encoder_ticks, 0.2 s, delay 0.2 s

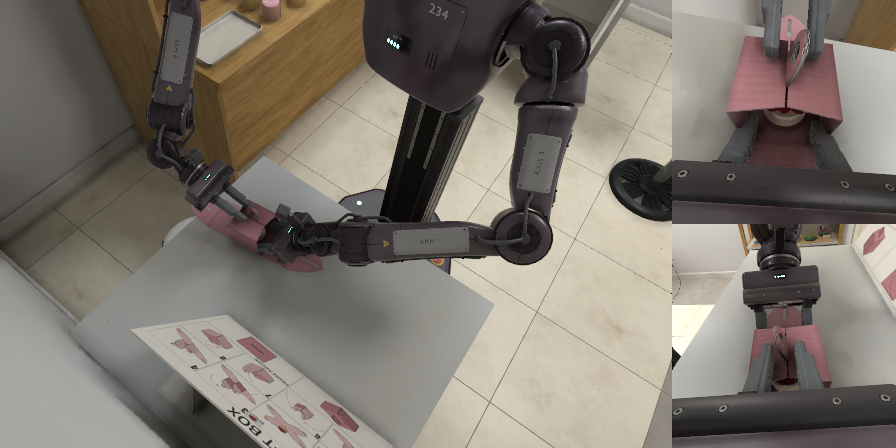R joints 82 46 -129 76 -1 61 -130, 483 -138 80, -19 89 -42, 98 21 -1, 22. L joints 45 29 -78 85 -32 -4 -137, 472 -86 17, 15 -75 -64, -98 -20 0, 55. Torso joints 766. Base. Camera 801 341 938, -43 -31 -85, -65 76 6
2981,2571,576,2911,2040,2740,568,22,2562,2375,1158,3019,1685,2006,486,55,766,0,0,2048

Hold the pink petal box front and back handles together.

2981,2570,576,2910,2039,2740,568,0,2562,2374,1157,3017,1684,2005,486,55,765,0,0,2048
